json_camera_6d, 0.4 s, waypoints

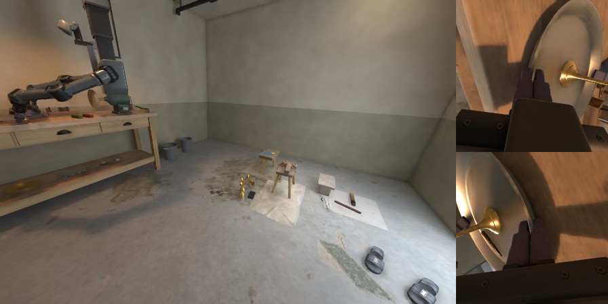R -1833 -332 1402, 26 92 -28, -48 38 79, 6. L -1658 -250 1207, -70 54 47, -43 -84 33, 6. Base. Camera 1156, 3 -93 -36
{"right": {"position": [-1.833, -0.332, 1.402], "rotation": [-0.836, 0.074, -0.544, -0.481, 0.378, 0.791], "gripper": 0.006}, "left": {"position": [-1.658, -0.250, 1.207], "rotation": [-0.572, -0.028, -0.819, -0.427, -0.843, 0.327], "gripper": 0.006}, "base": [0.000, 0.000, 0.000]}

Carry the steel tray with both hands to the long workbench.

{"right": {"position": [-1.832, -0.332, 1.402], "rotation": [-0.826, 0.064, -0.560, -0.498, 0.382, 0.779], "gripper": 0.019}, "left": {"position": [-1.659, -0.246, 1.208], "rotation": [-0.559, -0.006, -0.829, -0.444, -0.842, 0.306], "gripper": 0.019}, "base": [0.000, 0.000, 0.000]}
